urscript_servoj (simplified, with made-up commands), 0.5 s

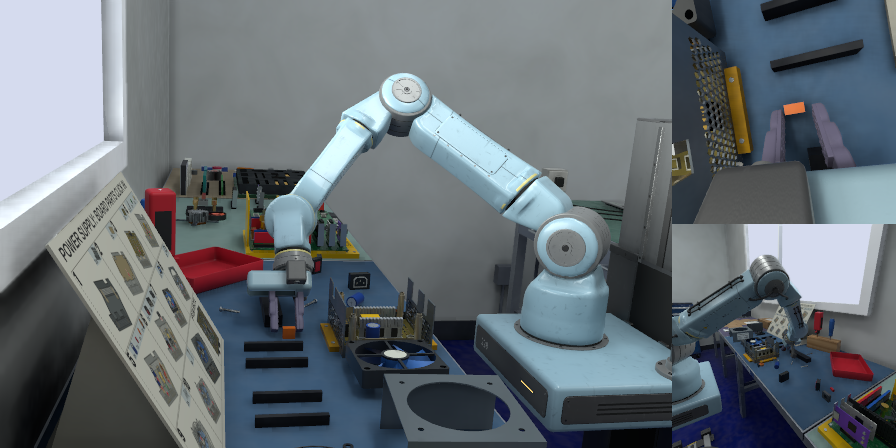R joints 40 54 49 106 -7 42 -109, 562 55 20, 0 64 -77, 100 0 0, 29. Torso joints 457. Base. Camera 693 1067 411, -18 -96 -21, -98 17 6
servoj([0.6992, 0.9369, 0.8492, 1.8427, -0.1216, 0.7382, -1.9017])
rq_move(154)
set_torso([0.457])
set_base([0.000, 0.000, 0.0000])

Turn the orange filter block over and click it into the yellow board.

servoj([0.6966, 0.9420, 0.8499, 1.8309, -0.1229, 0.7515, -1.9030])
rq_move(255)
